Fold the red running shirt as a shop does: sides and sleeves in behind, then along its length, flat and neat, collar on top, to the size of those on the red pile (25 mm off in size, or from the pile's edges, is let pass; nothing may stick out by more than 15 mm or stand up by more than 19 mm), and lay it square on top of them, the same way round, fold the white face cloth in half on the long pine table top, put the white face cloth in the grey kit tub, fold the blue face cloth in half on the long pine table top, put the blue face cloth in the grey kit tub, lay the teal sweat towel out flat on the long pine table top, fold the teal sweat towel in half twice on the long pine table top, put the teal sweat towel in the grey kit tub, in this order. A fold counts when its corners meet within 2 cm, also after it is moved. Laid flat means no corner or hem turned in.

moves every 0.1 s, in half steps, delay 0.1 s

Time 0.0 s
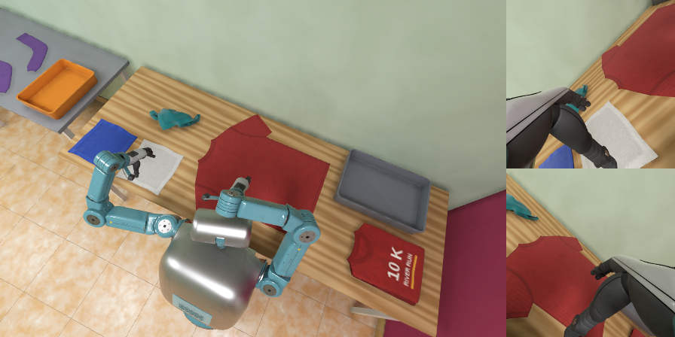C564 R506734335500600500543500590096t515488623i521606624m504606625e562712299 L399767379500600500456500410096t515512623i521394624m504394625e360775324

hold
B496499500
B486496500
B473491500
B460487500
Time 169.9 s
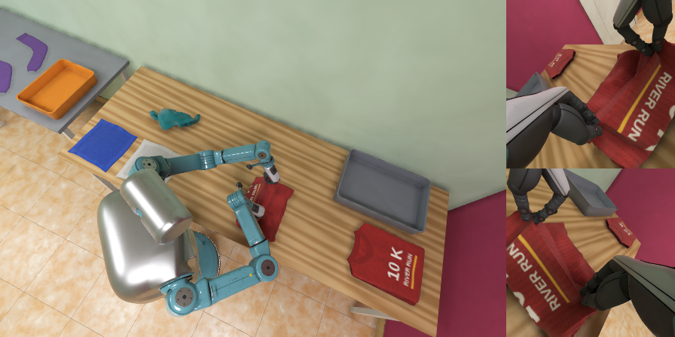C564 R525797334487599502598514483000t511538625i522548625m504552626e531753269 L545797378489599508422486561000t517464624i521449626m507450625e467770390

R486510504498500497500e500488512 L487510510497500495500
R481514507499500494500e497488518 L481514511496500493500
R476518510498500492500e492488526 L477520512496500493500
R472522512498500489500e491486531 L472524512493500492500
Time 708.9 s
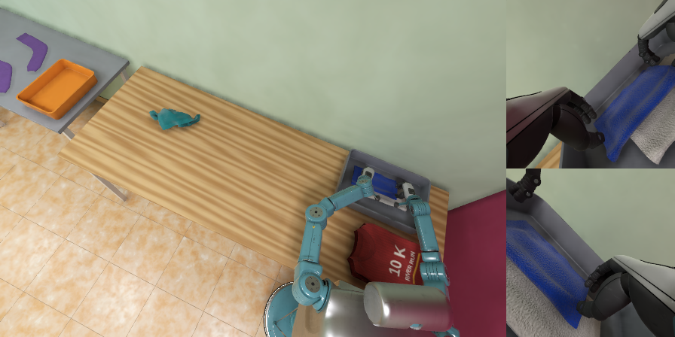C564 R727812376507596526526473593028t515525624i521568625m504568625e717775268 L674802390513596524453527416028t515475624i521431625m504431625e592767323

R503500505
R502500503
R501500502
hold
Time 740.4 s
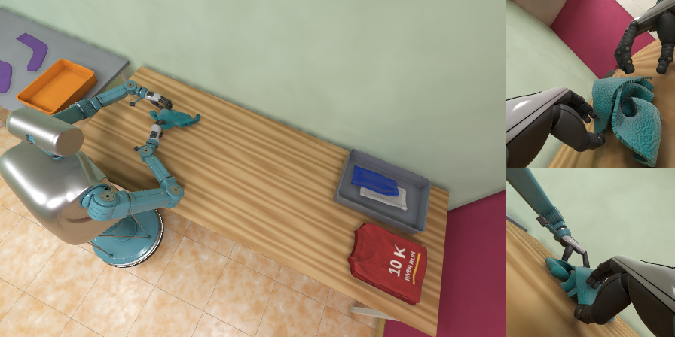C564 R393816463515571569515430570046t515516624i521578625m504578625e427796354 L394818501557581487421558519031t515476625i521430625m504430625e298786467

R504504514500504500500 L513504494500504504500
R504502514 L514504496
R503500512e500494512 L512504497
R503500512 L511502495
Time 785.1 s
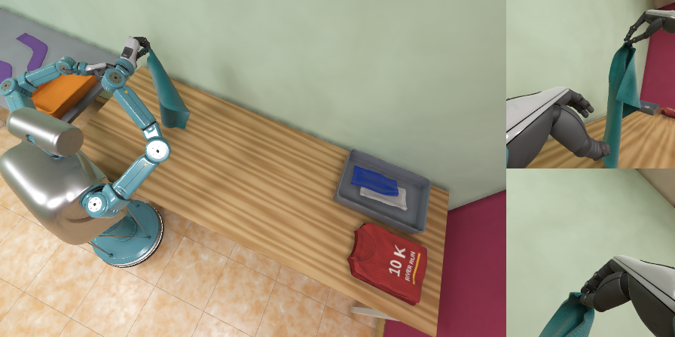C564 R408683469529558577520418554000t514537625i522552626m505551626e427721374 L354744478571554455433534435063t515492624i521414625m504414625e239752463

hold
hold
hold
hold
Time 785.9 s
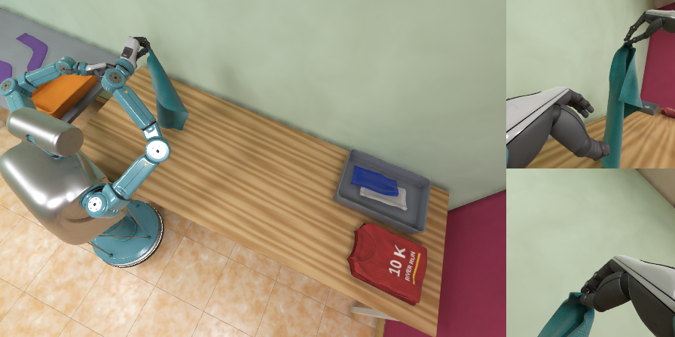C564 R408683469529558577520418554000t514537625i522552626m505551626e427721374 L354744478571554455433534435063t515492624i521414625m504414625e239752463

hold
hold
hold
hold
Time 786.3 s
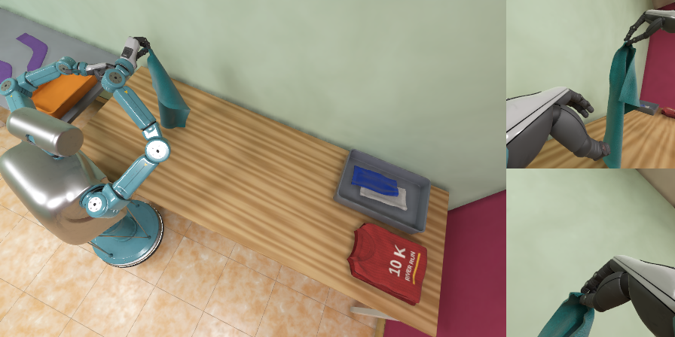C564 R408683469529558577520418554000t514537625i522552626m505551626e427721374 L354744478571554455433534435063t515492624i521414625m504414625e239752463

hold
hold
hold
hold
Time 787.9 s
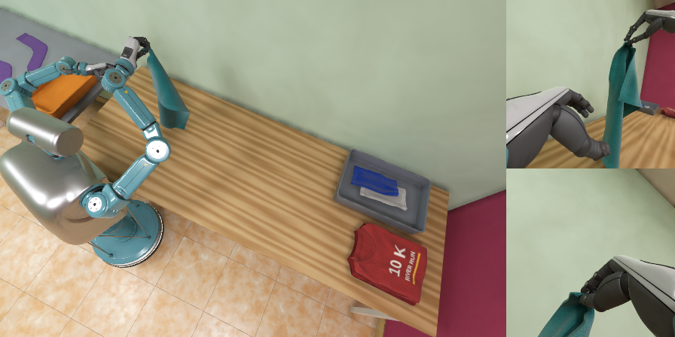C564 R408683469529558577520418554000t514537625i522552626m505551626e427721374 L354744478571554455433534435063t515492624i521414625m504414625e239752463

hold
hold
hold
hold
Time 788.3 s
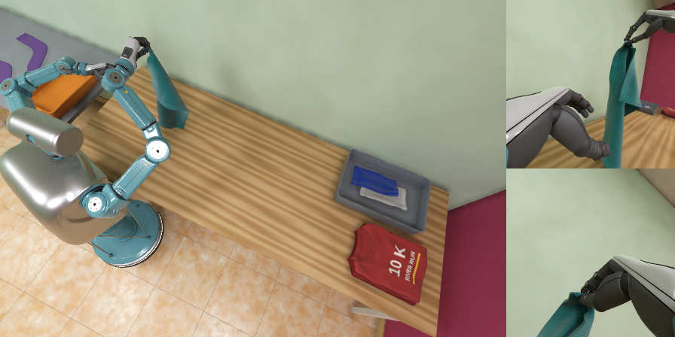C564 R408683469529558577520418554000t514537625i522552626m505551626e427721374 L354744478571554455433534435063t515492624i521414625m504414625e239752463

hold
hold
hold
hold
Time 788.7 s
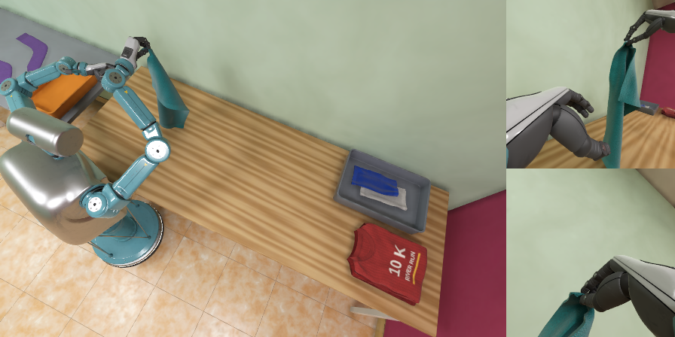C564 R408683469529558577520418554000t514537625i522552626m505551626e427721374 L354744478571554455433534435063t515492624i521414625m504414625e239752463

hold
hold
hold
hold
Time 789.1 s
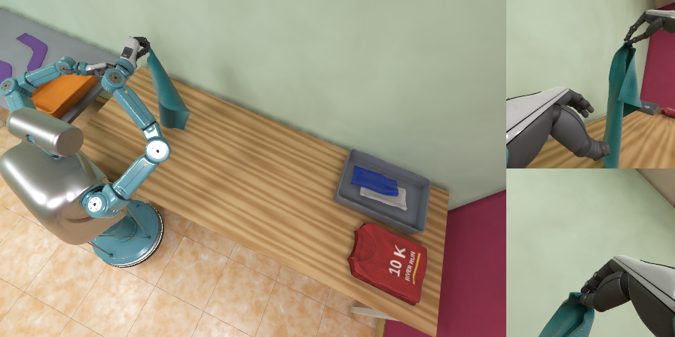C564 R408683469529558577520418554000t514537625i522552626m505551626e427721374 L354744478571554455433534435063t515492624i521414625m504414625e239752463

hold
hold
hold
hold
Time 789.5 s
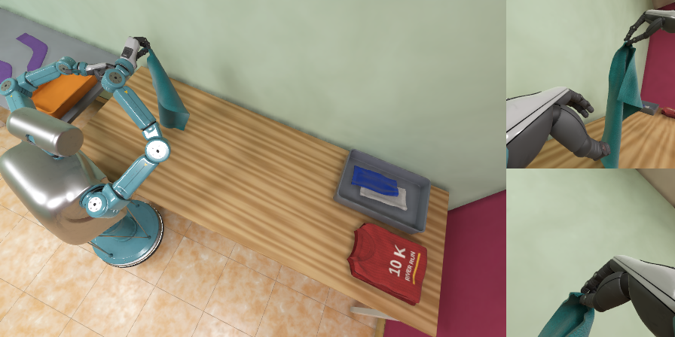C564 R408683469529558577520418554000t514537625i522552626m505551626e427721374 L354744478571554455433534435063t515492624i521414625m504414625e239752463

hold
hold
hold
hold
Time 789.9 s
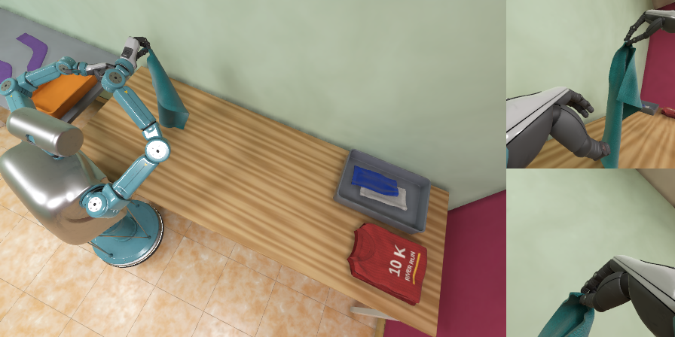C564 R408683469529558577520418554000t514537625i522552626m505551626e427721374 L354744478571554455433534435063t515492624i521414625m504414625e239752463

hold
hold
hold
hold
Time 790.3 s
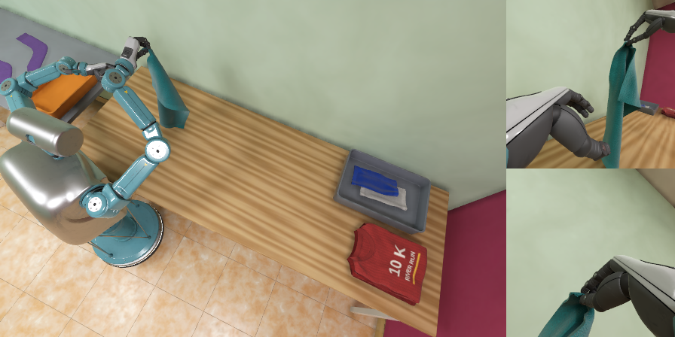C564 R408683469529558577520418554000t514537625i522552626m505551626e427721374 L354744478571554455433534435063t515492624i521414625m504414625e239752463

hold
hold
hold
hold
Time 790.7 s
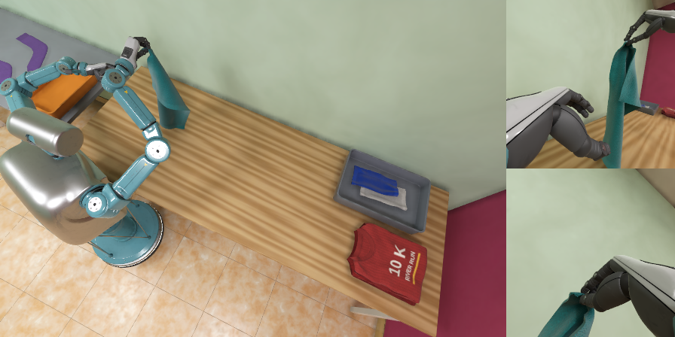C564 R408683469529558577520418554000t514537625i522552626m505551626e427721374 L354744478571554455433534435063t515492624i521414625m504414625e239752463

hold
hold
hold
hold
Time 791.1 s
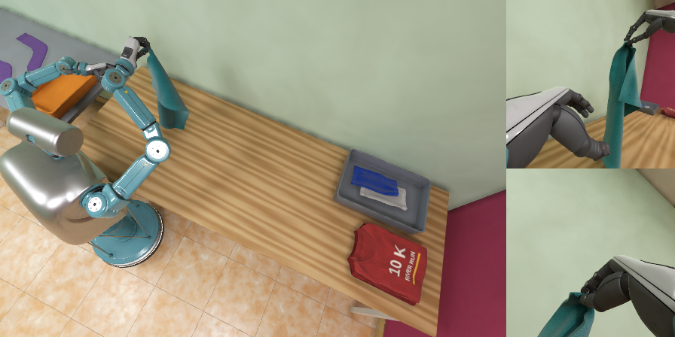C564 R408683469529558577520418554000t514537625i522552626m505551626e427721374 L354744478571554455433534435063t515492624i521414625m504414625e239752463

hold
hold
hold
hold
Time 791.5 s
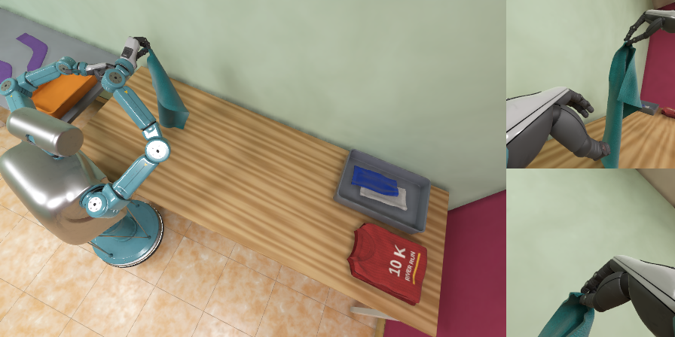C564 R408683469529558577520418554000t514537625i522552626m505551626e427721374 L354744478571554455433534435063t515492624i521414625m504414625e239752463

hold
hold
hold
hold
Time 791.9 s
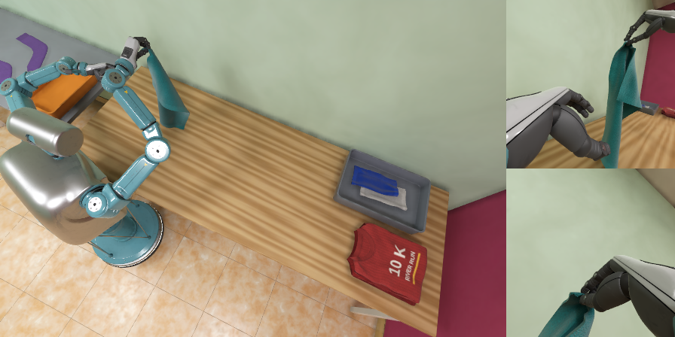C564 R408683469529558577520418554000t514537625i522552626m505551626e427721374 L354744478571554455433534435063t515492624i521414625m504414625e239752463

hold
hold
hold
hold
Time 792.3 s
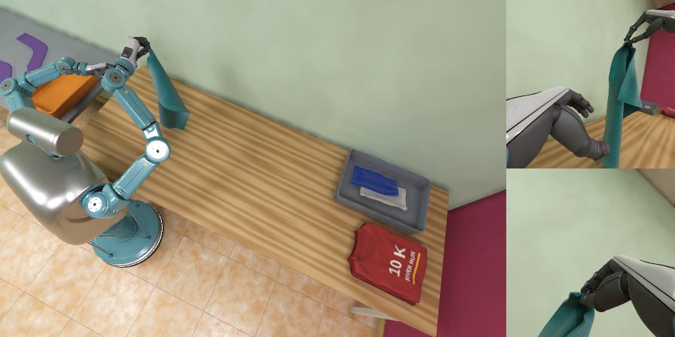C564 R408683469529558577520418554000t514537625i522552626m505551626e427721374 L354744478571554455433534435063t515492624i521414625m504414625e239752463

hold
hold
hold
hold
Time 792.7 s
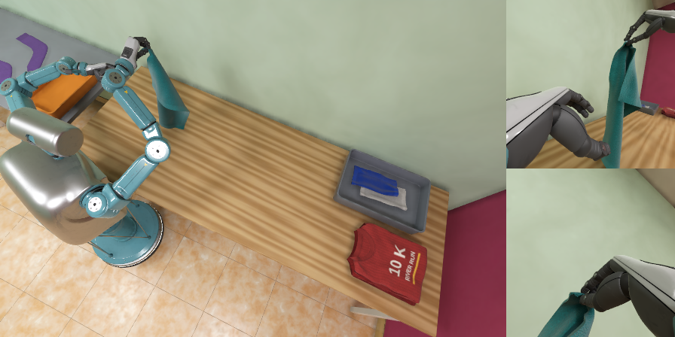C564 R408683469529558577520418554000t514537625i522552626m505551626e427721374 L354744478571554455433534435063t515492624i521414625m504414625e239752463

hold
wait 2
R500502500 L499502498
R500504500 L496504498
R500510500500498500500 L496506498498498501500
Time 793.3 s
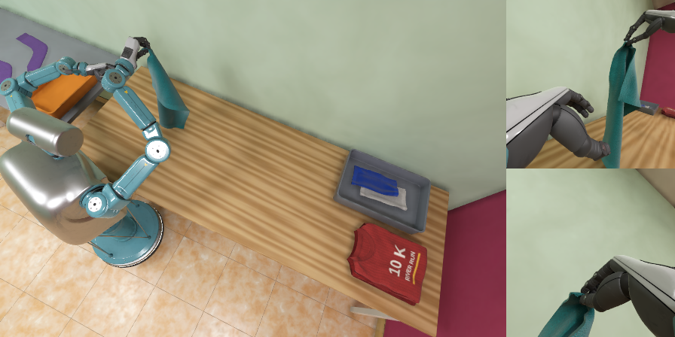C564 R408683469529557577520418554000t514537625i522552626m505551626e427721374 L354744478571554455433534435063t515492624i521414625m504414625e239752463

R499516498498498501500 L495506496
R499520498498498501500 L492510495497498502500
R498524497498498501500 L490512492496498505500
R495530496498496501500 L489516490496496505500
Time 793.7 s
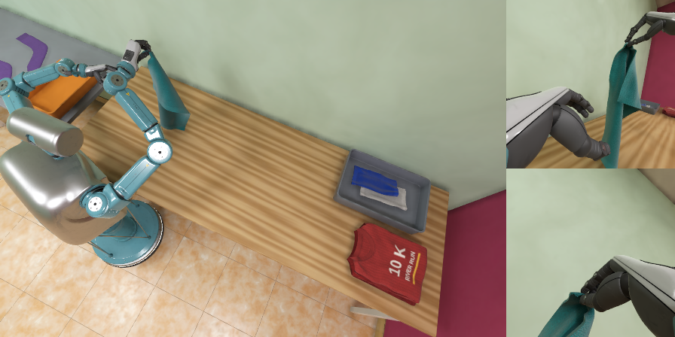C564 R408687468528558576520419555000t514537625i522552626m505551626e428723374 L353746477571554455433532433063t515492624i521414625m504414625e237750461

R495534496498496501500 L489518490496496505500
R494536494498496501500 L489518490495496503500
R491534494496496500500 L491518489493496504500
R490532492496494500500 L491518489494494506500
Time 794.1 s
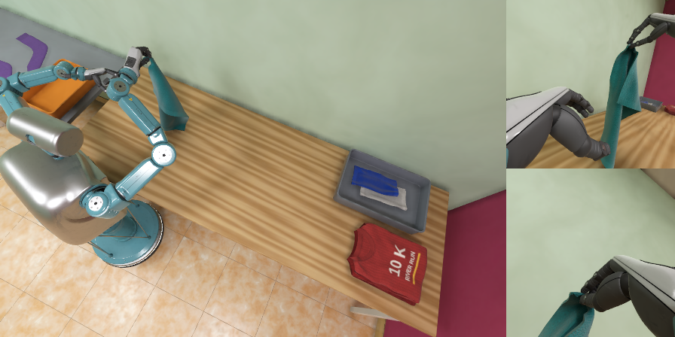C564 R406694467525559576519420556000t515537625i522552626m505551626e431727373 L351750475571555455434528430063t515492624i521414625m504414625e234746458

R490530492497494502500 L491516489494494506500
R490530492498496501500 L494516490494496506500
R488526491497494499500 L495516491496496505500
R489524490496486500500e515514486 L495516491496496505500
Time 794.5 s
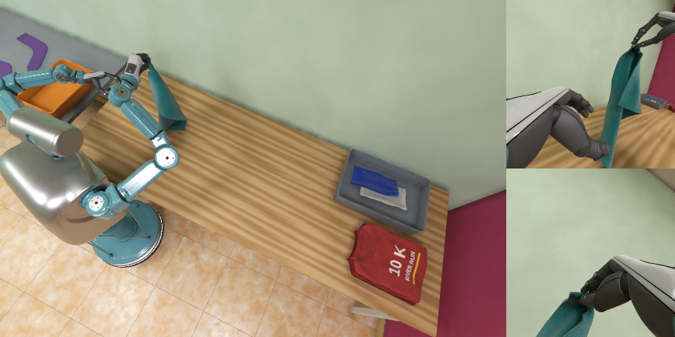C564 R404701465522561576517421559000t515537625i522552626m505551626e433732372 L349753473570556456436522427063t515492624i521414625m504414625e231743455

R490522487496478500500e521516478 L495514491496496505500
R490522487497474502500e521520478 L498512492495496503500
R486520488497472499500 L499514491495496503500
R483520487497472499500 L501514490495496503500
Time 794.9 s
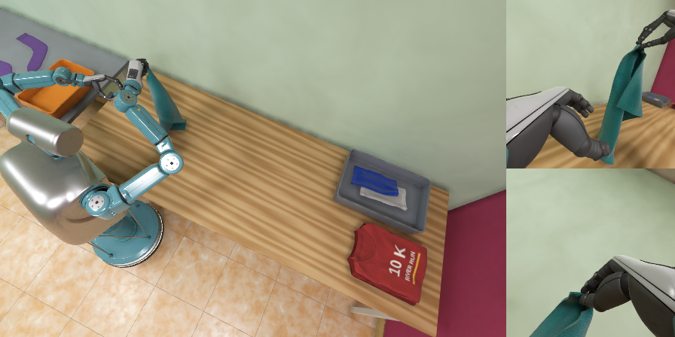C564 R402705463512563577509422562000t515537625i522552626m505551625e437735369 L348756472570556456437518424063t515492624i521414625m504414625e230741454

R481520484497472499500 L503512489498496504500
R481518484496472500500 L503510489498498504500
R480516482496472500500 L505510490495496503500
R478514483497474502500 L505512490495496503500
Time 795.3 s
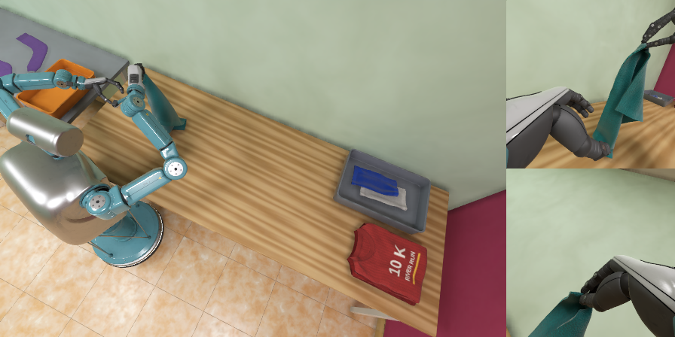C564 R397709460494565576494424565000t515537625i522552626m505551625e440740365 L349759469570557456439514422063t515492624i521414625m504414625e230740454

R478514483498474501500 L507512489496496505500
R479510485497478499500 L506508491
R483508487497480499500 L506504491497498502500
R484506489497484499500 L505504492
